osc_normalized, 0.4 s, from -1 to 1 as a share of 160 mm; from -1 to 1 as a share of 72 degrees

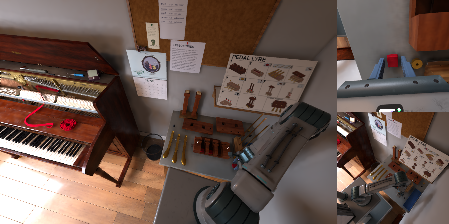R 386 -210 19, -1 0 -100, 100 8 -1, 39. Base. Camera -2 172 920, 62 18 -76, 28 -96 0

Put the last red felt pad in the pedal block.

[-0.001, -0.001, 0.002, 0.000, 0.000, 0.000, 0.65, 0.000, 0.000, 0.000]
